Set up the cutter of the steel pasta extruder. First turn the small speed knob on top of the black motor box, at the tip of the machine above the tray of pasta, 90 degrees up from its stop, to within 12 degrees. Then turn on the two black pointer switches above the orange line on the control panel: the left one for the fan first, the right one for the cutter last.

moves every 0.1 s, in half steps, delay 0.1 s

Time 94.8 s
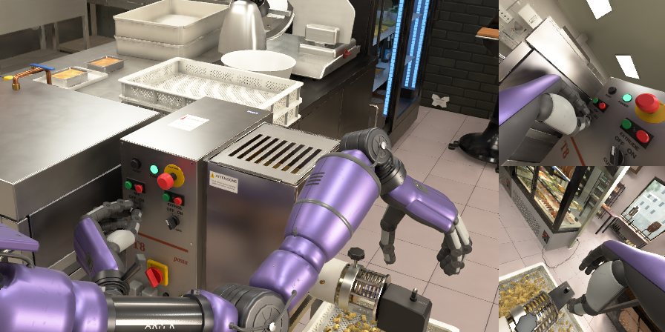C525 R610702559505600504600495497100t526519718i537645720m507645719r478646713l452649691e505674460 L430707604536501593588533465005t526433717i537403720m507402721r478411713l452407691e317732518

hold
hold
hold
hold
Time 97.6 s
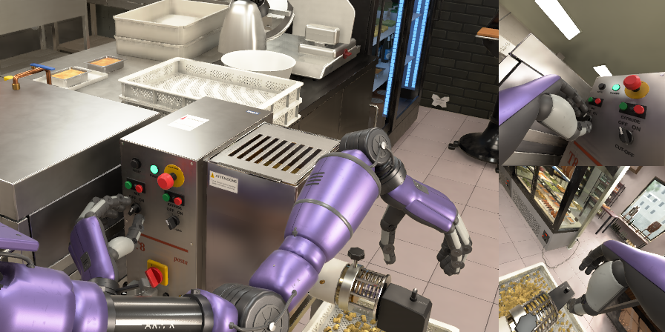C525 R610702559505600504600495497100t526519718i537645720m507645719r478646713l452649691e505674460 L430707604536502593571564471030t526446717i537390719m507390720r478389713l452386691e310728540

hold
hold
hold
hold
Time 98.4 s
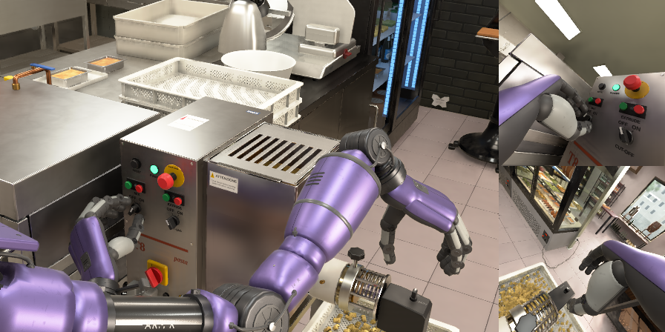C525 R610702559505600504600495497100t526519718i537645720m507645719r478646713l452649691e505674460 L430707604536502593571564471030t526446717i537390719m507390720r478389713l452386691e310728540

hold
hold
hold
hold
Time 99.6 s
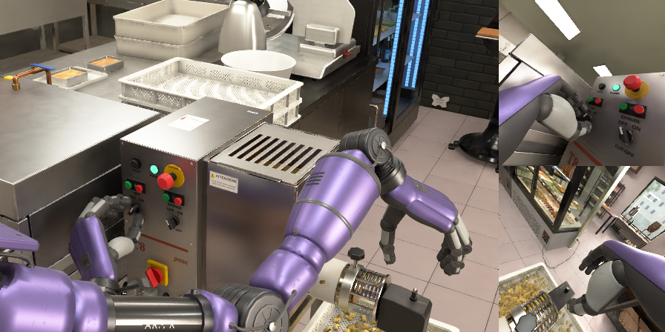C525 R610702559505600504600495497100t526519718i537645720m507645719r478646713l452649691e505674460 L430707604536502593571564471030t526446717i537390719m507390720r478389713l452386691e310728540

hold
hold
hold
hold
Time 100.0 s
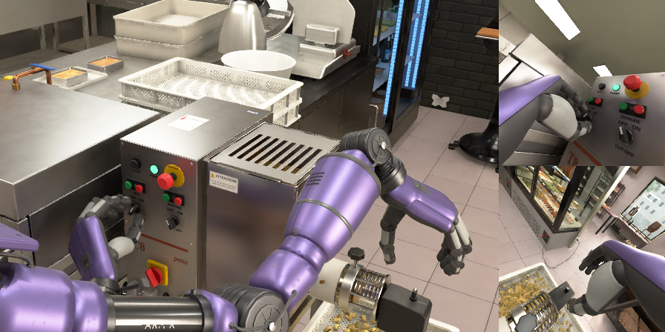C525 R610702559505600504600495497100t526519718i537645720m507645719r478646713l452649691e505674460 L430707604536502593571564471030t526446717i537390719m507390720r478389713l452386691e310728540

hold
hold
hold
hold
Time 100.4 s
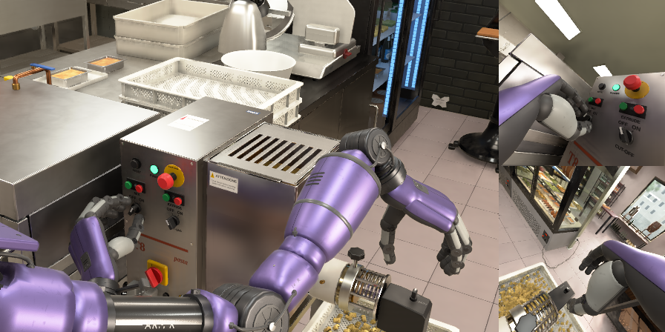C525 R610702559505600504600495497100t526519718i537645720m507645719r478646713l452649691e505674460 L430707604536502593571564471030t526446717i537390719m507390720r478389713l452386691e310728540

hold
hold
hold
hold
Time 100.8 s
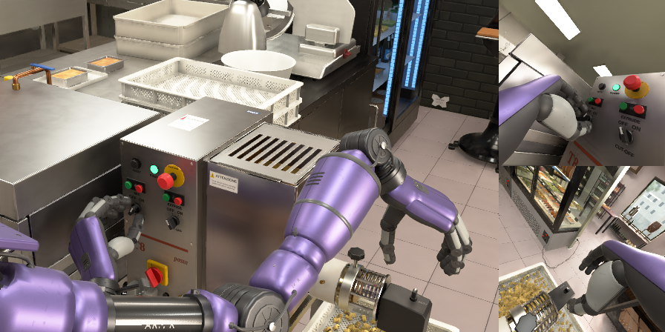C525 R610702559505600504600495497100t526519718i537645720m507645719r478646713l452649691e505674460 L430707604536502593571564471030t526446717i537390719m507390720r478389713l452386691e310728540

hold
hold
hold
hold
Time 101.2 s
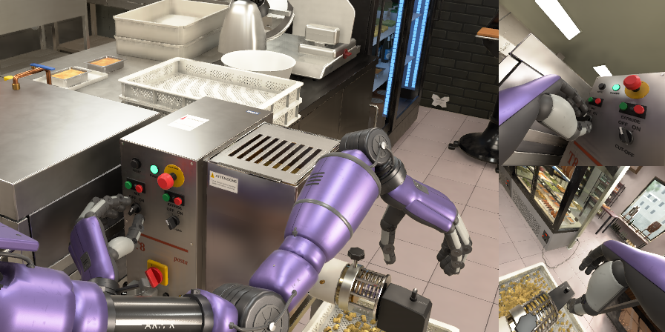C525 R610702559505600504600495497100t526519718i537644720m507645719r478646713l452649691e505674460 L430707604536502593571564471030t526446717i537390719m507390720r478389713l452386691e310728540

hold
hold
hold
hold
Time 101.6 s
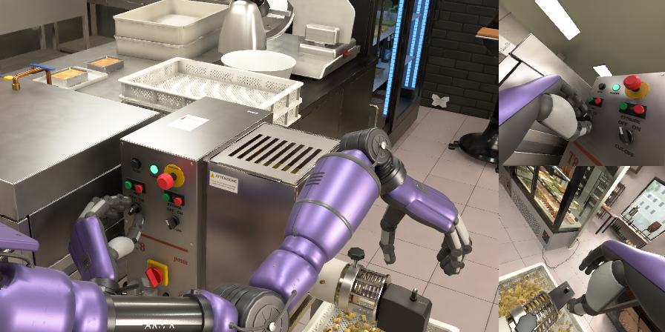C525 R610702559505600504600495497100t526519718i537645720m507645719r478646713l452649691e505674460 L430707604536502593571564471030t526446717i537390719m507390720r478389713l452386691e310728540

hold
hold
hold
hold
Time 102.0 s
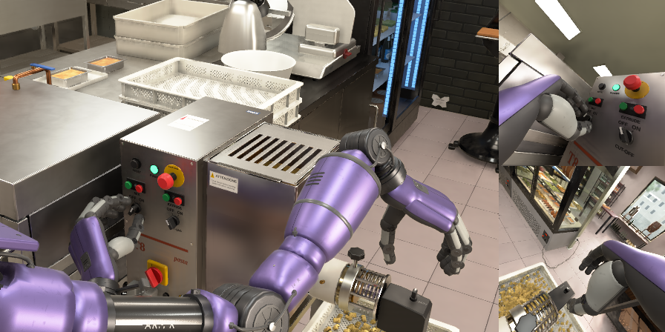C525 R610702559505600504600495497100t526519718i537645720m507645719r478646713l452649691e505674460 L430707604536502593571564471030t526446717i537390719m507390720r478389713l452386691e310728540

hold
hold
hold
hold
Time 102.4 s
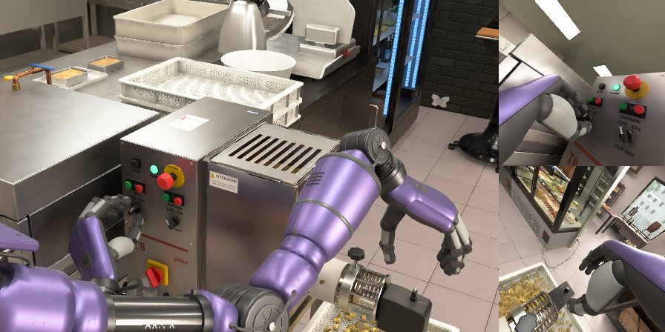C525 R610702559505600504600495497100t526519718i537645720m507645719r478646713l452649691e505674460 L430707604536502593571564471030t526446717i537390719m507390720r478389713l452386691e310728540

hold
hold
hold
hold
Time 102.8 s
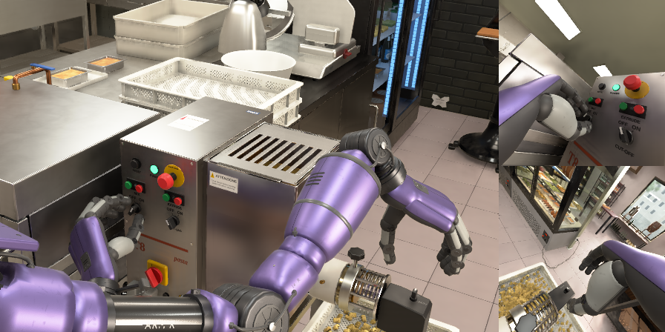C525 R610702559505600504600495497100t526519718i537645720m507645719r478646713l452649691e505674460 L430707604536502593571564471030t526446717i537390719m507390720r478389713l452386691e310728540

hold
hold
hold
hold
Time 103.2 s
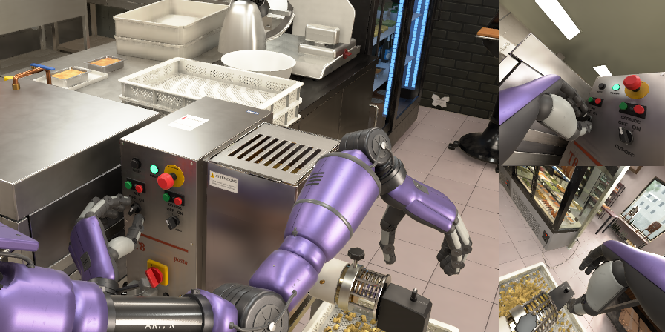C525 R610702559505600504600495497100t526519718i537645720m507645719r478646713l452649691e505674460 L430707604536502593571564471030t526446717i537390719m507390720r478389713l452386691e310728540

hold
hold
hold
hold
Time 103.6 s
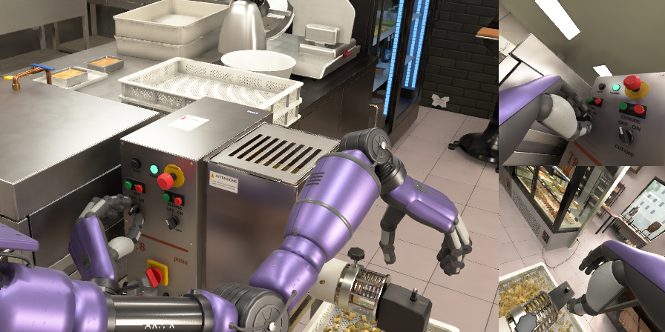C525 R610702559505600504600495497100t526519718i537645720m507645719r478646713l452649691e505674460 L430707604536502593571564471030t526446717i537390719m507390720r478389713l452386691e310728540

hold
hold
hold
hold
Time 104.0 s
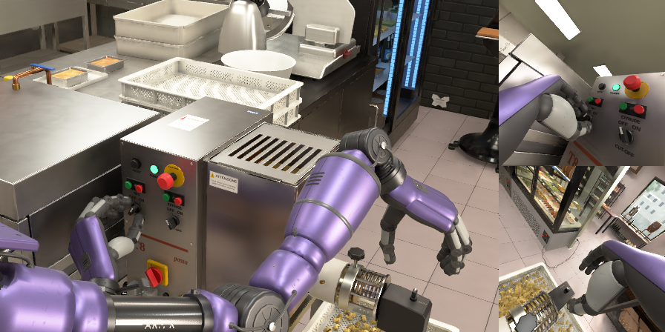C525 R610702559505600504600495497100t526519718i537645720m507645719r478646713l452649691e505674460 L430707604536502593571564471030t526446717i537390719m507390720r478389713l452386691e310728540

hold
hold
hold
hold
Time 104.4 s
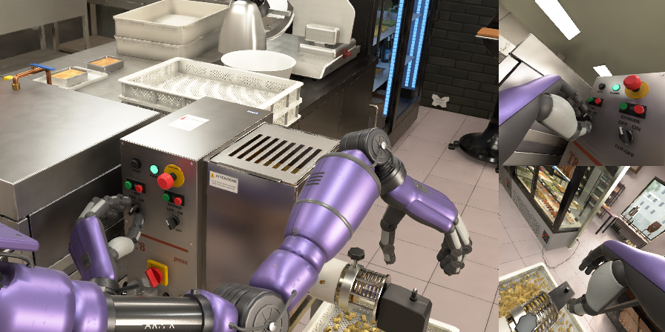C525 R610702559505600504600495497100t526519718i537645720m507645719r478646713l452649691e505674460 L430707604536502593571564471030t526446717i537390719m507390720r478389713l452386691e310728540

hold
hold
hold
hold
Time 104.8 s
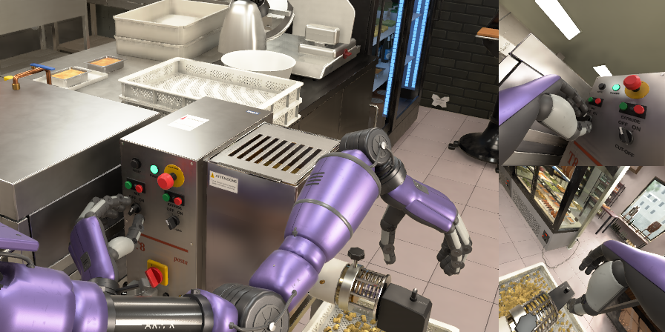C525 R610702559505600504600495497100t526519718i537645720m507645719r478646713l452649691e505674460 L430707604536502593571564471030t526446717i537390719m507390720r478389713l452386691e310728540

hold
hold
hold
hold
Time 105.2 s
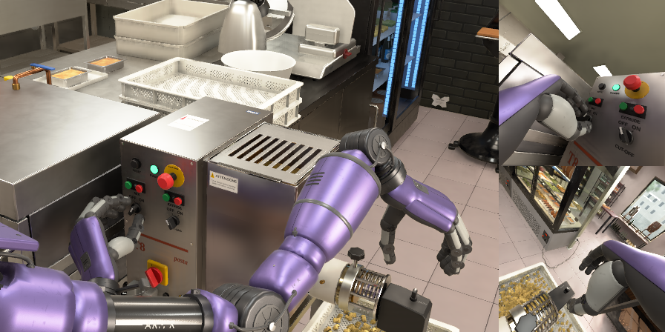C525 R610702559505600504600495497100t526519718i537645720m507645719r478646713l452649691e505674460 L430707604536502593571564471030t526446717i537390719m507390720r478389713l452386691e310728540

hold
hold
hold
hold
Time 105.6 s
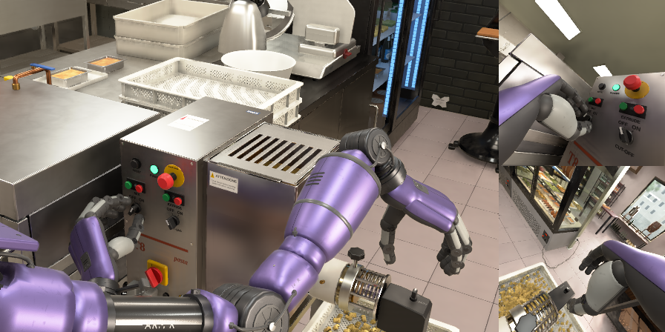C525 R610702559505600504600495497100t526519718i537645720m507645719r478646713l452649691e505674460 L430707604536502593571564471030t526446717i537390719m507390720r478389713l452386691e310728540

hold
hold
hold
hold
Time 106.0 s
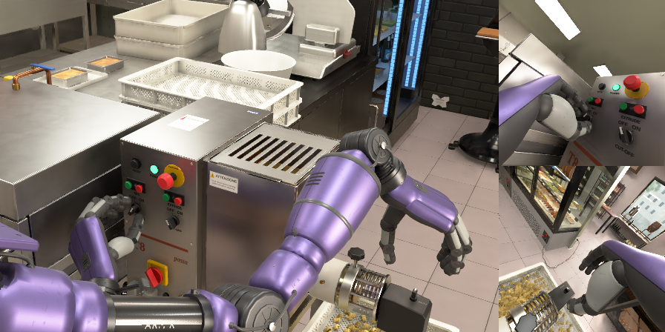C525 R610702559505600504600495497100t526519718i537644720m507645719r478646713l452649691e505674460 L430707604536502593571564471030t526446717i537390719m507390720r478389713l452386691e310728540

hold
hold
hold
hold
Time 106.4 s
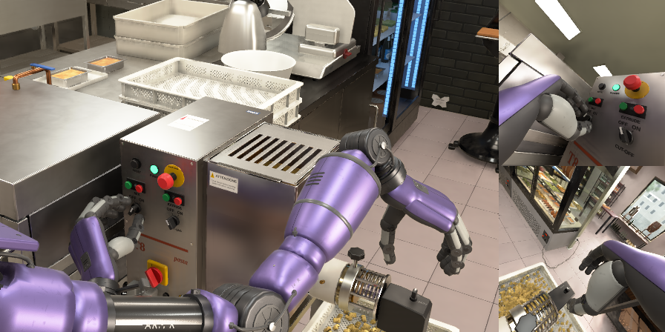C525 R610702559505600504600495497100t526519718i537645720m507645719r478646713l452649691e505674460 L430707604536502593571564471030t526446717i537390719m507390720r478389713l452386691e310728540

hold
hold
hold
hold
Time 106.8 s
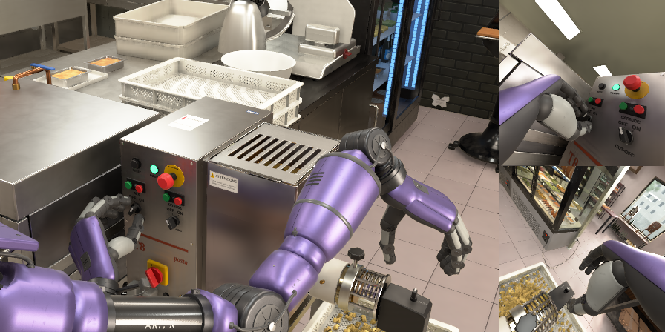C525 R610702559505600504600495497100t526519718i537645720m507645719r478646713l452649691e505674460 L430707604536502593571564471030t526446717i537390719m507390720r478389713l452386691e310728540

hold
hold
hold
hold
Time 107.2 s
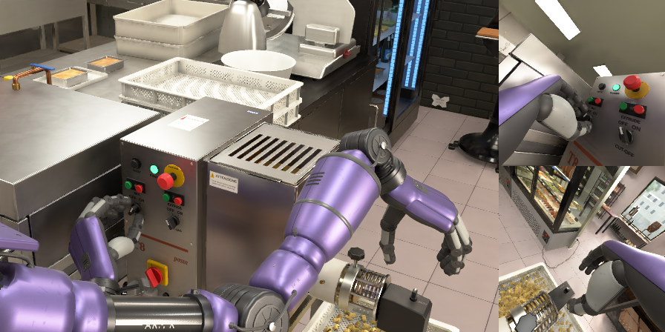C525 R610702559505600504600495497100t526519718i537645720m507645719r478646713l452649691e505674460 L430707604536502593571564471030t526446717i537390719m507390720r478389713l452386691e310728540

hold
hold
hold
hold
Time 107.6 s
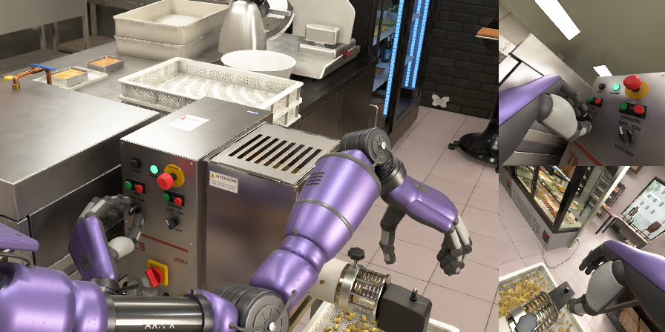C525 R610702559505600504600495497100t526519718i537645720m507645719r478646713l452649691e505674460 L430707604536502593571564471030t526446717i537390719m507390720r478389713l452386691e310728540

hold
hold
hold
hold
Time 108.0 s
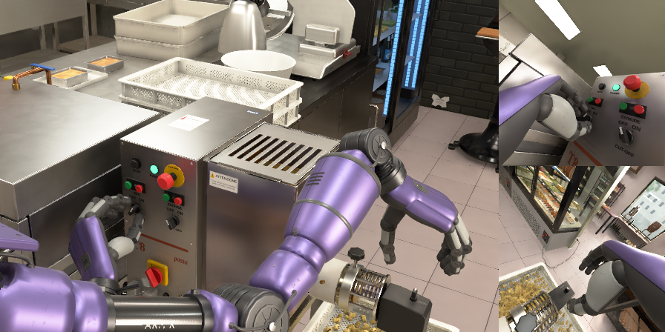C525 R610702559505600504600495497100t526519718i537645720m507645719r478646713l452649691e505674460 L430707604536502593571564471030t526446717i537390719m507390720r478389713l452386691e310728540

hold
hold
hold
hold
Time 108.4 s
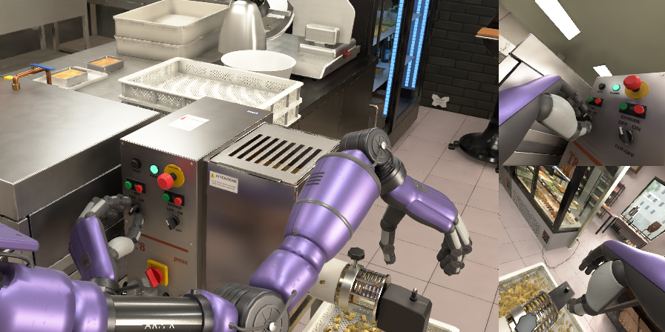C525 R610702559505600504600495497100t526519718i537645720m507645719r478646713l452649691e505674460 L430707604536502593571564471030t526446717i537390719m507390720r478389713l452386691e310728540

hold
hold
hold
hold
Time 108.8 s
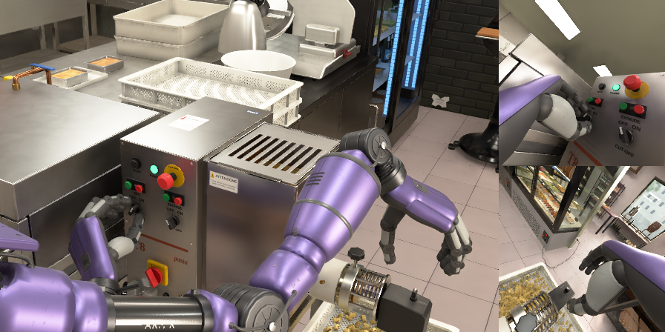C525 R610702559505600504600495497100t526519718i537645720m507645719r478646713l452649691e505674460 L430707604536502593571564471030t526446717i537390719m507390720r478389713l452386691e310728540

hold
hold
hold
hold
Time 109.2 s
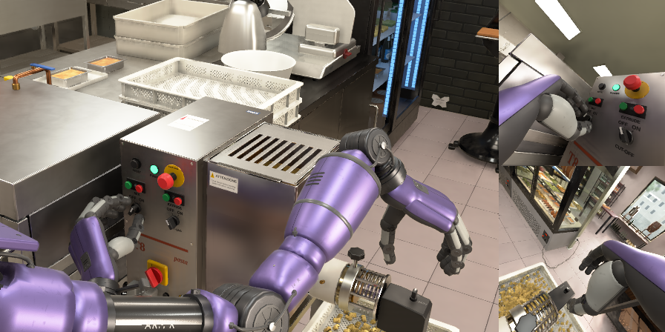C525 R610702559505600504600495497100t526519718i537645720m507645719r478646713l452649691e505674460 L430707604536502593571564471030t526446717i537390719m507390720r478389713l452386691e310728540

hold
hold
hold
hold
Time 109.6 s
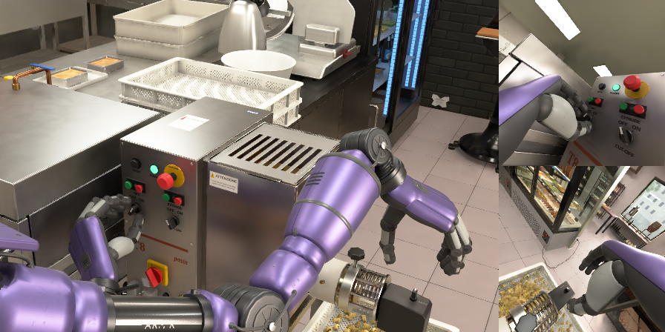C525 R610702559505600504600495497100t526519718i537644720m507645719r478646713l452649691e505674460 L430707604536502593571564471030t526446717i537390719m507390720r478389713l452386691e310728540

hold
hold
hold
hold
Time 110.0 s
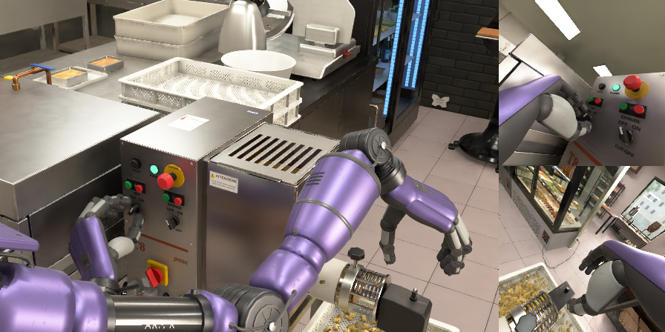C525 R610702559505600504600495497100t526519718i537645720m507645719r478646713l452649691e505674460 L430707604536502593571564471030t526446717i537390719m507390720r478389713l452386691e310728540

hold
hold
hold
hold
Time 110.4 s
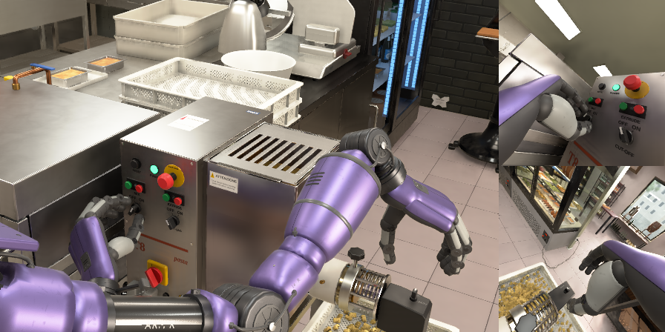C525 R610702559505600504600495497100t526519718i537645720m507645719r478646713l452649691e505674460 L430707604536502593571564471030t526446717i537390719m507390720r478389713l452386691e310728540

hold
hold
hold
hold
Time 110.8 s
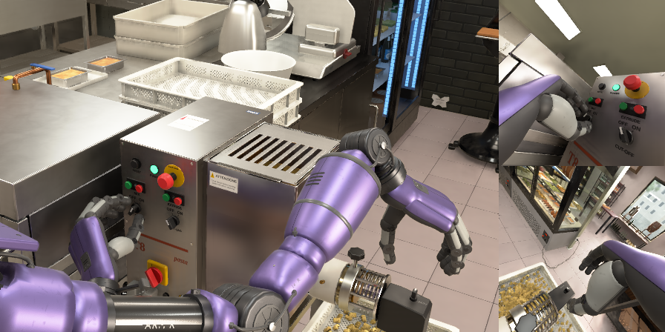C525 R610702559505600504600495497100t526519718i537645720m507645719r478646713l452649691e505674460 L430707604536502593571564471030t526446717i537390719m507390720r478389713l452386691e310728540

hold
hold
hold
hold
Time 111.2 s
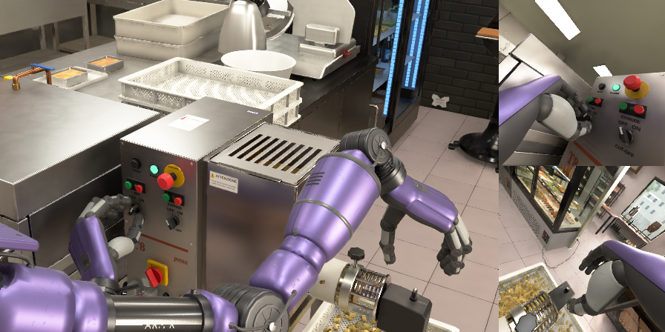C525 R610702559505600504600495497100t526519718i537645720m507645719r478646713l452649691e505674460 L430707604536502593571564471030t526446717i537390719m507390720r478389713l452386691e310728540

hold
hold
hold
hold
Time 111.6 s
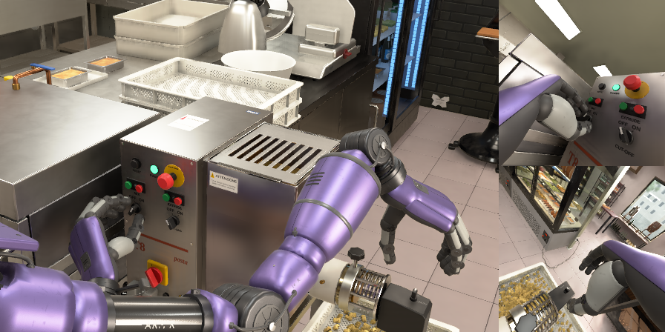C525 R610702559505600504600495497100t526519718i537645720m507645719r478646713l452649691e505674460 L430707604536502593571564471030t526446717i537390719m507390720r478389713l452386691e310728540

hold
hold
hold
hold
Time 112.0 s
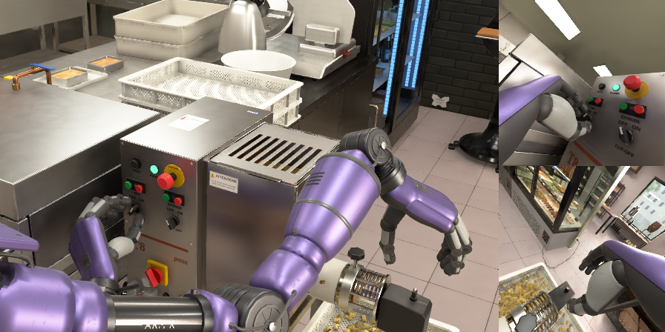C525 R610702559505600504600495497100t526519718i537645720m507645719r478646713l452649691e505674460 L430707604536502593571564471030t526446717i537390719m507390720r478389713l452386691e310728540

hold
hold
hold
hold
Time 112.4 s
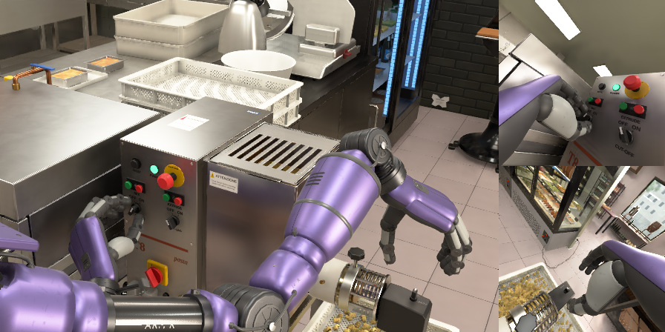C525 R610702559505600504600495497100t526519718i537645720m507645719r478646713l452649691e505674460 L430707604536502593571564471030t526446717i537390719m507390720r478389713l452386691e310728540

hold
hold
hold
hold
